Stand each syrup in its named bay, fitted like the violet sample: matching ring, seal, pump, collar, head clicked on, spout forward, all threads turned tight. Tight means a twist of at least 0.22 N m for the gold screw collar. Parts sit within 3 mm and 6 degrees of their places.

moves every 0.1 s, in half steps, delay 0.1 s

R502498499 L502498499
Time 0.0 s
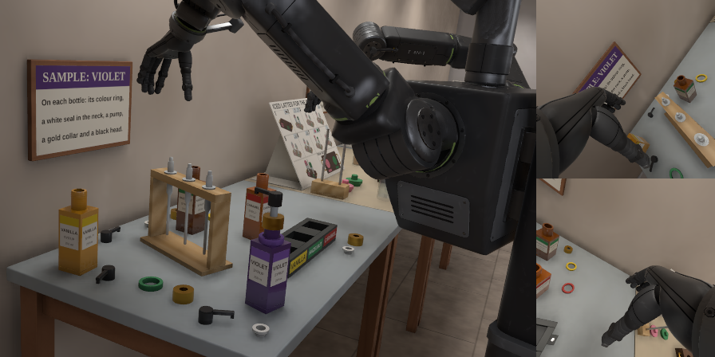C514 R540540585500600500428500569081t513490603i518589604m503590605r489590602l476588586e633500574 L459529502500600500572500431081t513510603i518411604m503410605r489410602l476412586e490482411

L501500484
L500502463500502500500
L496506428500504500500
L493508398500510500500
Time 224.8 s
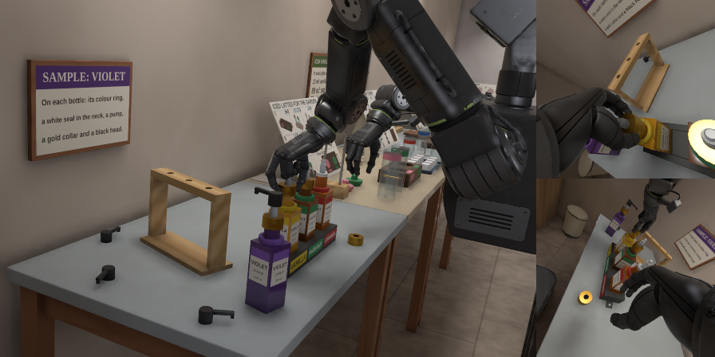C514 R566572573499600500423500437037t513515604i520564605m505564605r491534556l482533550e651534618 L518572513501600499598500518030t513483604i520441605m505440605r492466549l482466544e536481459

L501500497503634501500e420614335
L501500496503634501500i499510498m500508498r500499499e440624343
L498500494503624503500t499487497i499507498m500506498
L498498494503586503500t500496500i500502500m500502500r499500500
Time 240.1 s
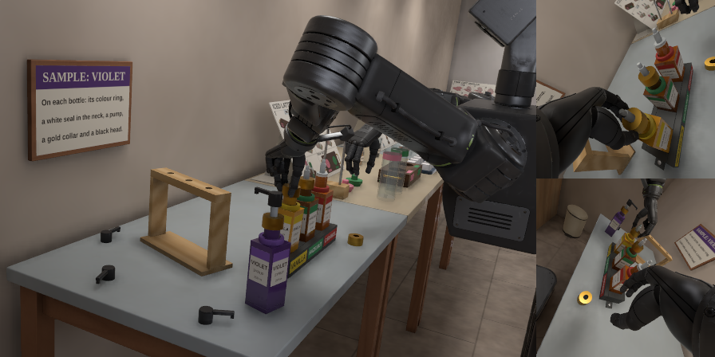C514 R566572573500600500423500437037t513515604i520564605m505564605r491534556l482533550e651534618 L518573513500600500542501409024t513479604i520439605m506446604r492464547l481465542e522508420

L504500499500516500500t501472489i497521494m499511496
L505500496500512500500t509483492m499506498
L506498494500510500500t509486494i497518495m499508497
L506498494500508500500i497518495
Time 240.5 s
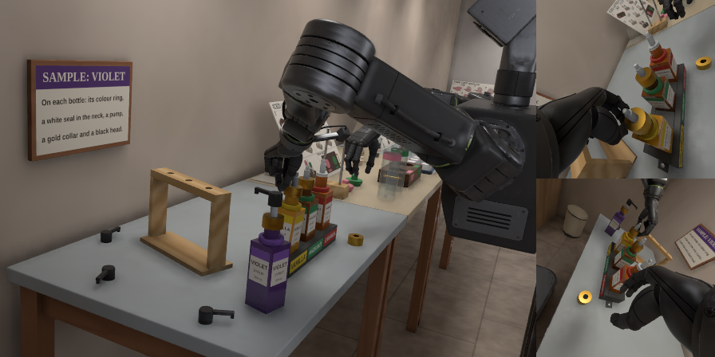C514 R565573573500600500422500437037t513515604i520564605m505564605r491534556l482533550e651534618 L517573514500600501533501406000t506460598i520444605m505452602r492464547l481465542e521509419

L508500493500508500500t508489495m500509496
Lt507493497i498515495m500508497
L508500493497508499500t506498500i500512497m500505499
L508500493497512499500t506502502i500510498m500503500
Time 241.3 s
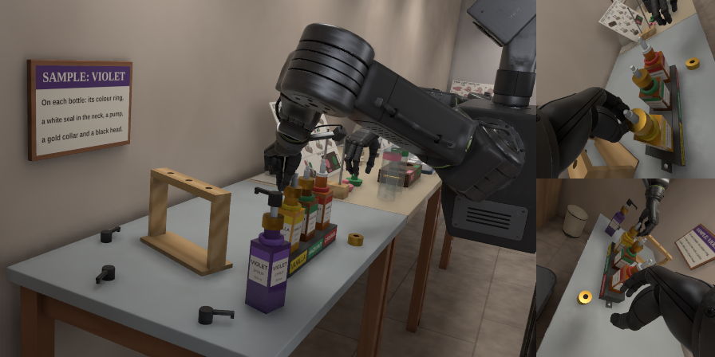C514 R565573573500600500422500437037t513515604i520564605m505564605r491534556l482533550e651534618 L517572514500600501522501402000t508459600i520445606m506451604r492464547l481465542e521510418

L510502492500518500500t505510504r500501503l501501503
L510504492499518498500t504510503i500506498m500499500r500501503l500501503
L510504492499514498500t504511503i500505498r500501503
Ll500501502
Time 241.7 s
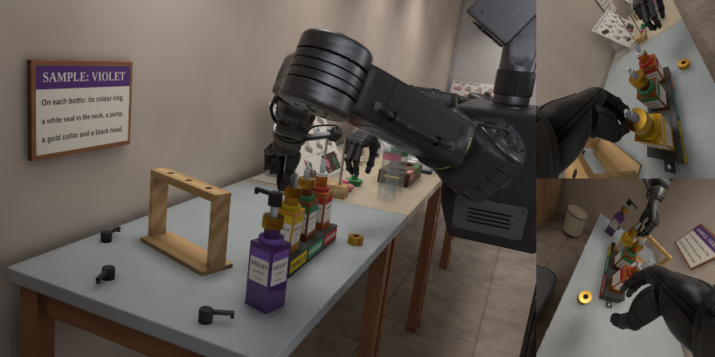C514 R565573573500600500422500437037t513515604i520564605m505564605r491534556l482533550e651534618 L517572514499600501512501401001t508461600i520444607m505450605r492465550l482466545e521511418

Lt504510504r500500502
Li500506499
Lt505506503i500507499m500502500
Lr500500499l500499499
L503498497500500500500t504508503m500501500
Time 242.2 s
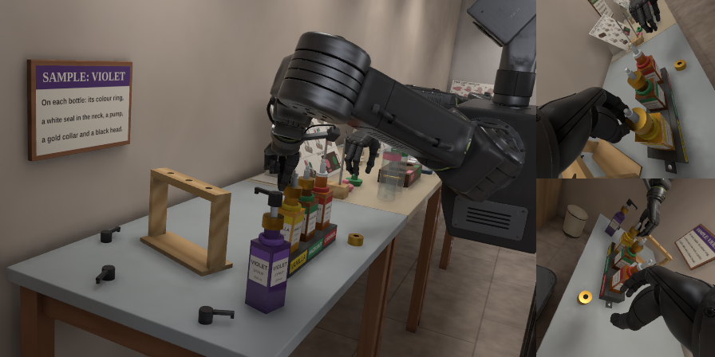C514 R565573573500600500422500437037t513515604i520564605m505564605r491534556l482533550e651534617 L517572514500600501509501400002t508461600i519444606m505450605r492466553l482467547e521512417

hold
hold
hold
hold
L503498497
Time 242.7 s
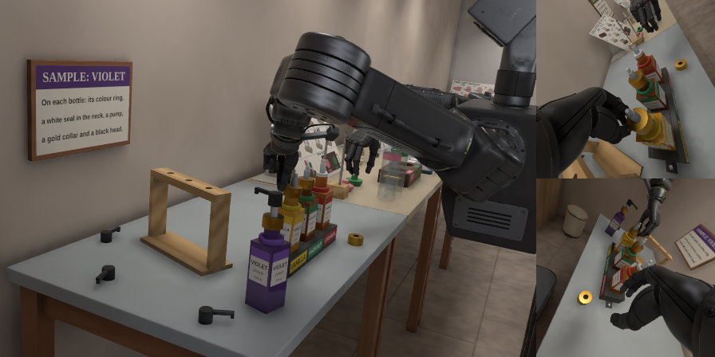C514 R565572573500600500423500437037t513515604i520564605m505564605r491534556l482533550e651534618 L516572515500600501509501400004t508465602i520445606m505451605r492466552l482466546e520512418

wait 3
Li500505499m500499500
Lt504509502i500500499m500495500r500500501l500500501
Lt504517503i500493500m500488501r500500502
Lt504521502i500488499m500484501r500500504l500500501
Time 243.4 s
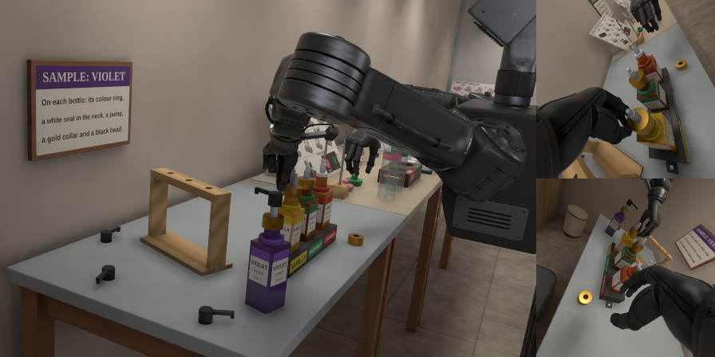C514 R565572573500600500423500437037t513515604i520564605m505564605r491534556l482533550e651534618 L516572515500600501509501400007t508467602i520446606m505449605r492466552l482466547e520512418

Lt505518501i500489499r500501502l500500501
Lt503512500r500500502l501501503
Lt502505500i500498500
Lt500500499
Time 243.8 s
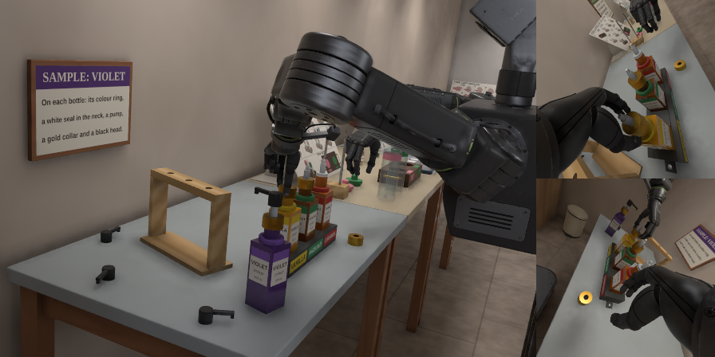C514 R566572573500600500423500437037t513515604i520564605m505564605r491534556l482533550e651534618 L517572514500600501509501400043t513489605i520434605m505434606r492466555l482466548e520512418

L501500497t499498500
L506502494t499498500
L512504492
L510504492
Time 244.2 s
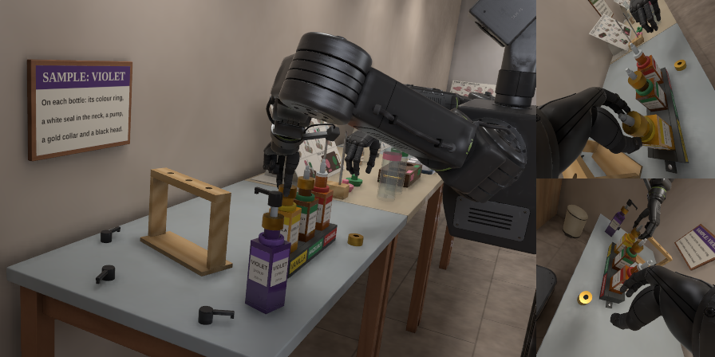C514 R566572573500600500423500437037t513515604i520564605m505564605r491534556l482533550e651534618 L517572514500600501509501400043t513489604i520433605m505433606r492466556l482467550e520512418

hold
hold
hold
Lt500497500i500503500m500504500
L502500499498502501500t500491500i500509500m500510500
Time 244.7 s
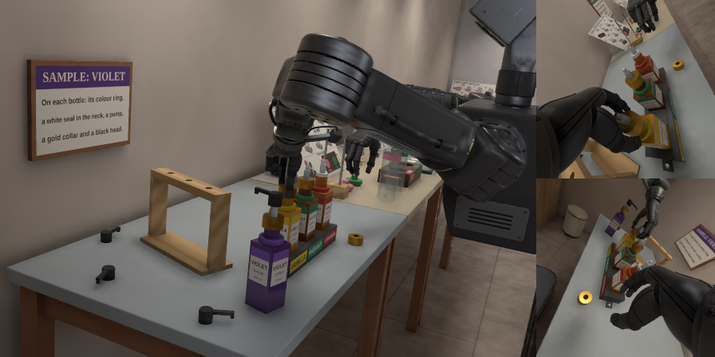C514 R566572573500600500422500437037t513515604i520564605m505564605r491534556l482533550e651534618 L518573513500600501509501400042t513488604i520433605m505434606r492466556l482467550e520512417

Lt500488500i500512500m500513500
L502500499500504500500t500489500i500499500m500501500
L503500497500512500500t500494499i499503499m500503498
L502500495500522500500t501482495i499510497m500510495r500500498l500500498
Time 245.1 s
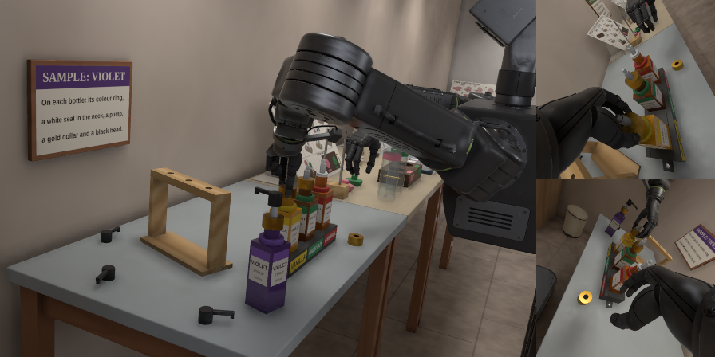C514 R566572573500600500423500437037t513515604i520564605m505564605r491534556l482533550e651534618 L518573514500600500507500400032t513482605i520437606m505439606r492466556l482467550e520512418

L501500497500528500500t502473490i498518495m499517493
L501498497500532500500t502470488i498519495m499518493r500500497l500500498
L501498497500536500500t501470488i498520495m500518493l500500498
L501498497500538500500t500470488r500500498
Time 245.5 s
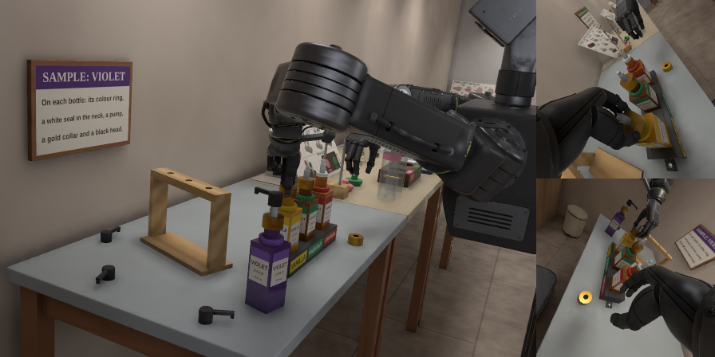C514 R566572573500600500422500437037t513515604i520564605m505564605r491534556l482533550e651534618 L518573513500600500491500400029t516480604i520438605m504440605r492466553l482467548e519515418

L502498499502538499500r500500498l501500498
L504500499502536499500t496469488m500516494r499500498
L503500497500528500500
L503500497500522500500m500514495r500500498l500500498
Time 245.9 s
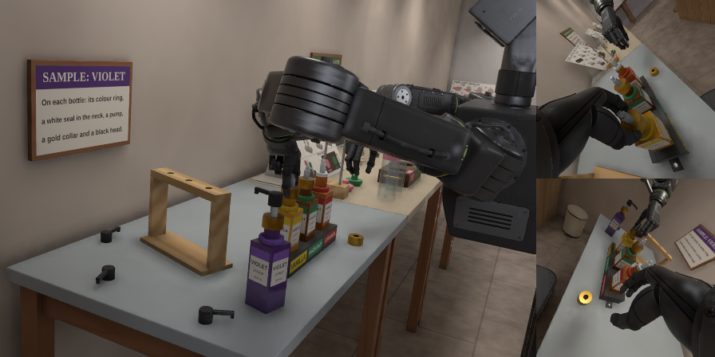C514 R566572573500600500423500437037t513515604i520564605m505564605r491534556l482533550e651534618 L518573514500600500471500404027t517481604i521438606m505443605r492466551l483467546e518519419

L501498497500498500500
hold
Lt494470488m500513495r500499498l500499499
hold
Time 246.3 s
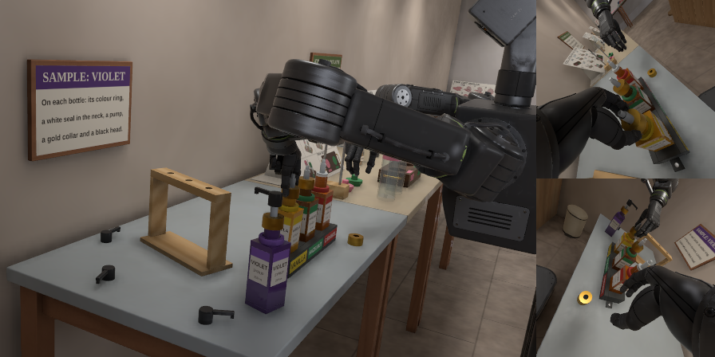C514 R566572573500600500423500437037t513515604i520564605m505564605r491534556l482533550e651534618 L518573514500600500470500405027t517481604i520438606m505443605r492466549l482467544e517520419

hold
Lt497475492i498516496m500511496
Lt498490498i499506499m500504499
Lt500501500i500499500m500499500
Lt500501500i500499500
Lt500502500i500499500m500498500
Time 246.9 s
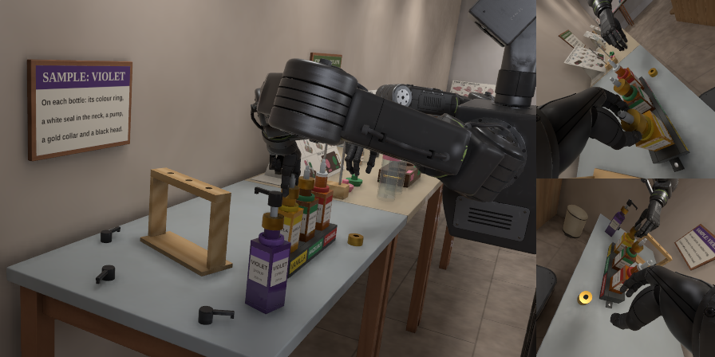C514 R566572573500600500423500437037t513515604i520564605m505564605r491534556l482533550e651534618 L518573514500600500471500404030t517482605i520437606m505442606r492465548l482466544e517520419

L502500499t500502500i500498500m500498500
Lt499505500i500496500m500494500r500500501l500500501
Lt498505500i500495500m500492500r500501503
Lt497503500i500498500l500501504
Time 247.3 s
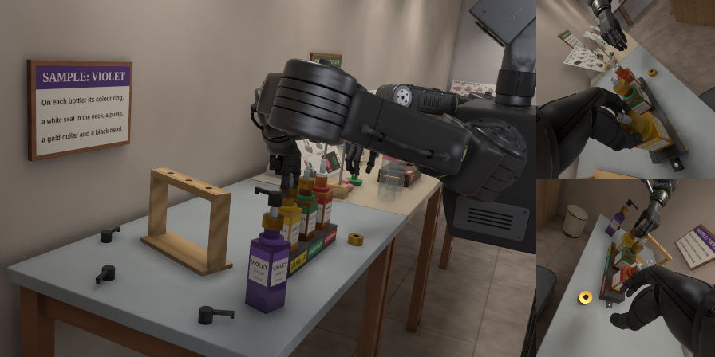C514 R566572573500600500423500437037t513515604i520564605m505564605r491534556l482533550e651534618 L518573514500600500470500405038t516486605i520433606m505437606r492466548l482466544e517520419

Li500501500r500500505
R501500497t500498500i500503500m500502500 L501496497t498502500i500500499m500498500
R500514489500498500500t500495500i500505500m500505500 L501482497t499503500i500499500r500500503l500500501
R501534480500494500500i500505500 L501462497t499502500l500500501
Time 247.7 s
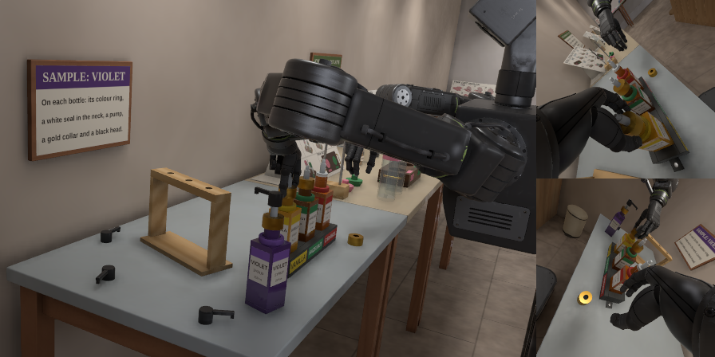C514 R566572573500600500423500437039t513514604i520565605m505566605r491534556l482533550e651534618 L518573514500600500470500405044t513488605i520432605m505432606r492466554l482467548e517520419

R501564466500484500500 L495438493500496500500r500500502l500500502
R500586453500476500500 L485424486500490500500e514474486
R499602445500468500500 L462426471500482500500e520476474
R501606444500468500500 L439442454500474500500
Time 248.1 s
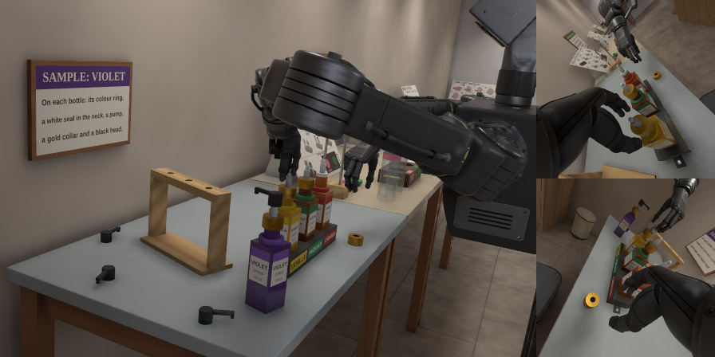C514 R565583567500600500429500430047t513510604i520569605m506569605r491534556l482533550e647535618 L516563512500600500473500404046t513490605i520431606m505431606r492466556l482467549e519517418

R501596451500472500500 L420462442500470500500
R501582461501480502500 L411482434500468500500
R501562474 L416494439498472501500
R502542487 L430502447498478501500
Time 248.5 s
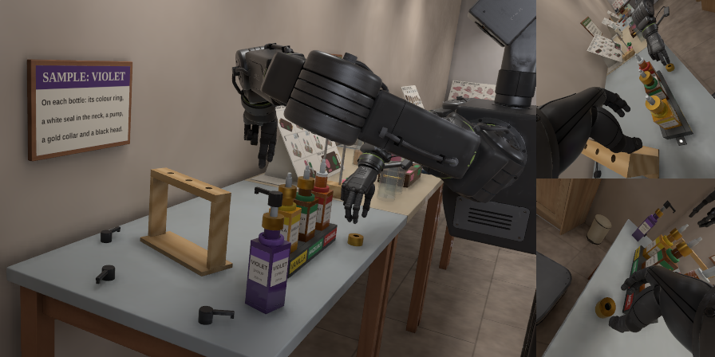C514 R565599560500600500440500420047t513510604i520569605m506569605r491534556l482533550e638539620 L503557503500600501490501401046t513490605i520431606m505431606r492466556l482467550e522517411

R502524495500498500500 L448502461498486501500
L465502474
L482500485
R502500499
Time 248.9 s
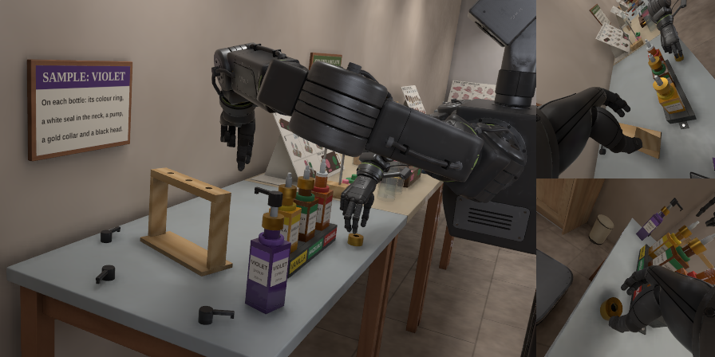C514 R565604559500600500441500419047t513510604i520569605m506569605r491534556l482533550e636541620 L494557497500600500498500400046t513490605i520431606m505431606r492466556l482467550e524520407

hold
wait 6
L503498501
hold
hold
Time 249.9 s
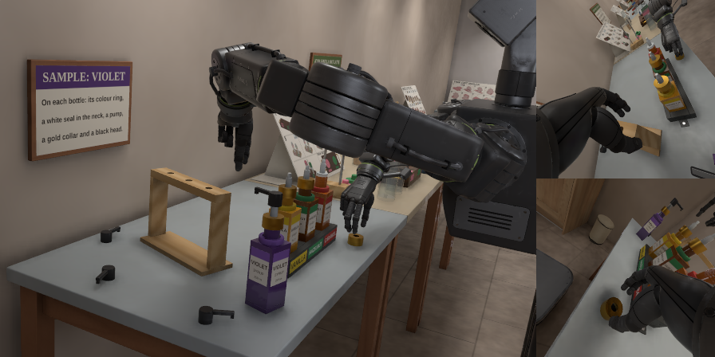C514 R565604559500600500441500419047t513510604i520569605m506569605r491534556l482533550e636541620 L493557496500600500498500400046t513490605i520431606m505431606r492466556l482467550e524520407

hold
R502518499
R501534502
R501540502e487510500
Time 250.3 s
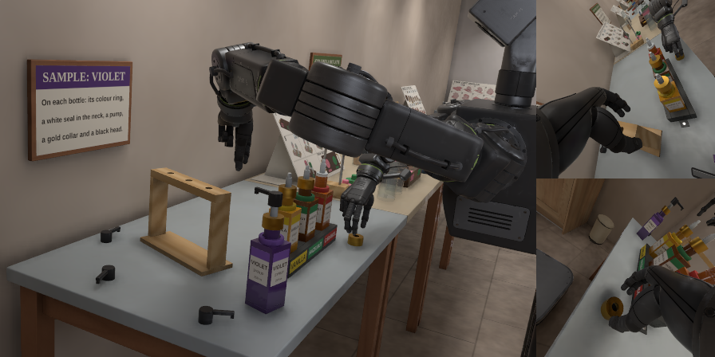C514 R565605559500600500441500419047t513510604i520569605m506569605r491534556l482533550e636541620 L494557497500600500498500400046t513490605i520431606m505431606r492466556l482467550e524520407

R502534499t500504500i500497500m500498500e487506500 L502500499e501494502
R502524499t500506500i500492500m500492500e492504501
R502514499i500490500m500489500e494502500
Rt500504500i500495500m500495500
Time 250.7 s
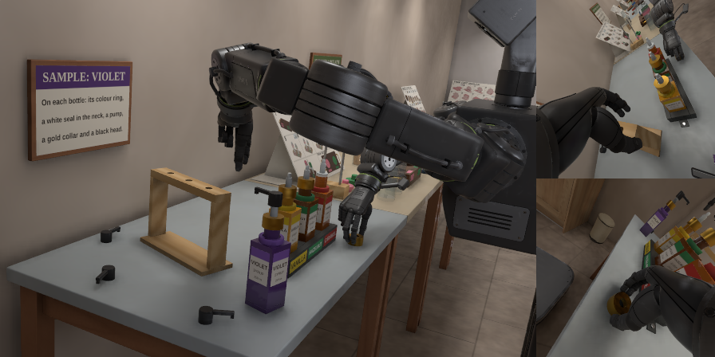C514 R565611559500600500441500419038t513514604i520564605m505564605r491534556l482533550e634542620 L494557497500600500498500400046t513490605i520431606m505431606r492466556l482467550e524519407

Rt500504500i500496500m500496500
Rt500503500m500499500
Rt500510499i499495499m500495499r500500498l500500498
Rt501516497i499492498m499493498
Rt501517496i499492498m499492497r500500497l501500498
R502490499t501519495i499490498m500490497l501501498
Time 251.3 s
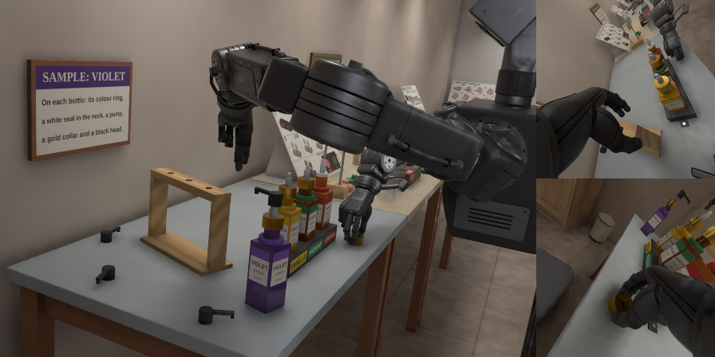C514 R565611559500600500441500419030t513517605i520559605m505560605r491534554l482533548e634542620 L494557497500600500498500400046t513490605i520431606m505431606r492466556l482467550e524519407

R502470499r500500498
R502440499500506500500r500500498l500500498
R502410499500514500500r500500498l500500498
R502388499500526500500
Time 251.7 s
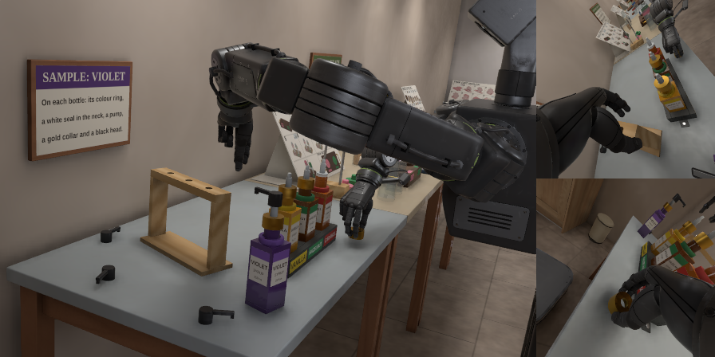C514 R565605559500600500440500420030t513517604i520559605m506560605r491534551l482534546e635541620 L493557497500600500498500400046t513490605i520431606m505431606r492466556l482467550e524519407

R502376499500534500500m499490497r500501498l500501498
R500372500500540500500
R496370499498544501500e518460496
R487370498498546501500t502518496r500501498l500501499e499452496
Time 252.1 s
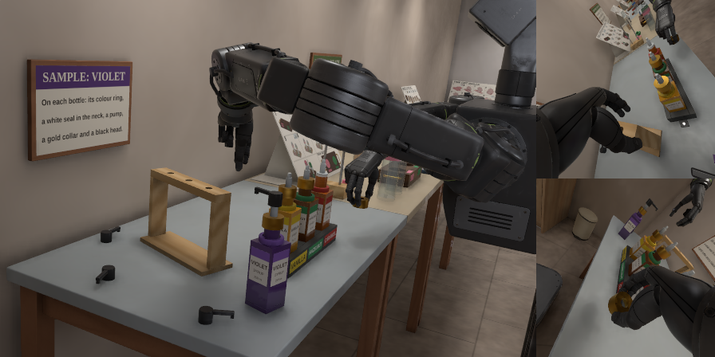C514 R565585559500600500426500433030t512517604i520558605m505560605r491534549l482534544e641536619 L494557497500600500498500400046t513490605i520431606m505431606r492466556l482467550e524519407

R473374497499546498500e473442497
R451384494499546498500
R426400490500546500500
R411420489500542500500
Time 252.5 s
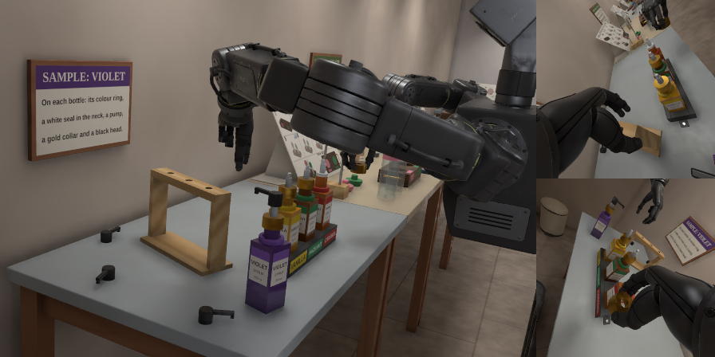C514 R559565559500600500411500455030t513517604i520558605m505559605r492535548l481535543e638527619 L494557497500600500498500400046t513490605i520431606m505431606r492466556l482467550e524519407

R404440488501536502500
R413464489499528503500
R431490491499518503500
R456510495
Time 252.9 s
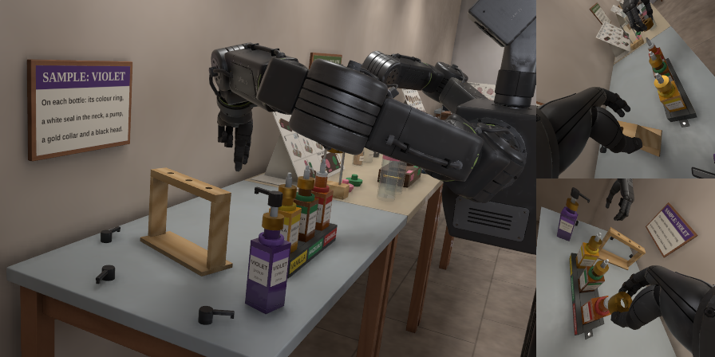C514 R544555557501600500404500473030t513517604i520558605m505559605r492535548l481535543e622518616 L493557496500600500498500400046t513490605i520431606m505431606r492466556l482467550e524519407

R478522497
R493520498
R500512500
hold
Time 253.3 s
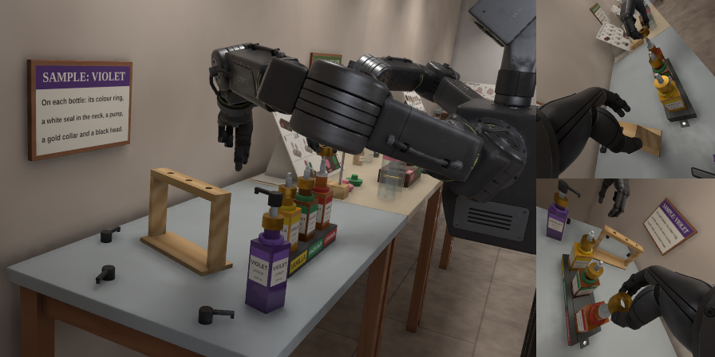C514 R540558556500600499403500476030t513517604i520558605m505559605r492535548l481535543e617518615 L493557497500600500498500400046t513490605i520431606m505431606r492466556l482467550e524519407

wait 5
R502500499
R501504497502500499500
R501508497e494492496
R501510497e495496498
